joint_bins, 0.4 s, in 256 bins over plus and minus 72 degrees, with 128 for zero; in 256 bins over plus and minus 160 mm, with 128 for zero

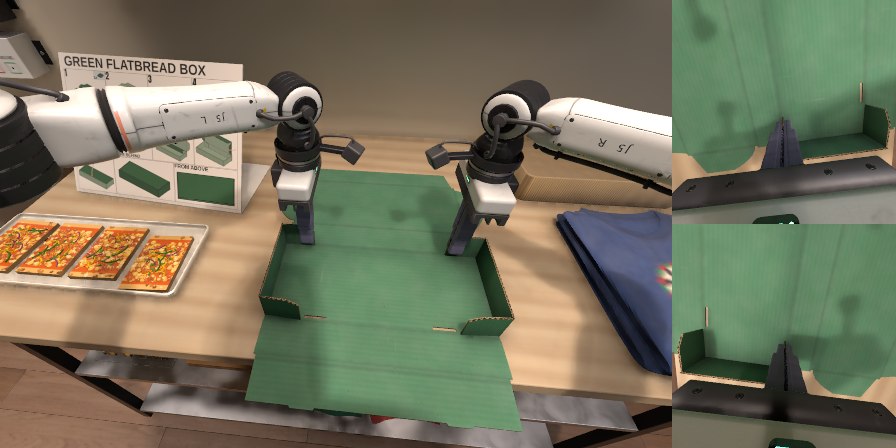R joints 90 33 -94 81 -89 86 -42, 535 -184 34, 0 0 -100, 100 -1 0, 2. L joints 93 20 -99 74 -85 84 -37, 538 97 34, -1 0 -100, -100 2 1, 2. Torso joints 336. Base. Head 5 45. Camera 151 7 458, 70 6 -71, 9 -100 0

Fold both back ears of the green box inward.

128 128 127 127 129 128 129 52 128 128 128 127 128 128 130 55 128 128 128 128 128 128
